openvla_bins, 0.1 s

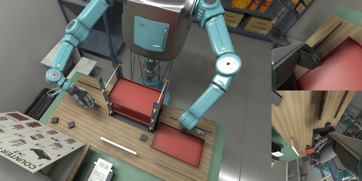R -239 83 836, 60 75 -27, 47 -6 88, 16, tips 15 31 124, 24 62 125, 7 62 125. L 261 225 929, -13 76 64, -38 56 -74, 0, tips 16 -40 124, 23 -53 124, 6 -54 125. Base. Camera 1785, -1 -51 -86

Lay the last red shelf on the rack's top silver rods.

128 128 128 128 128 128 44 128 128 128 128 128 128 128 128 128 128 125 125 127 128 128 0 128 128 128 128 128 128 128 128 128 128 128 128
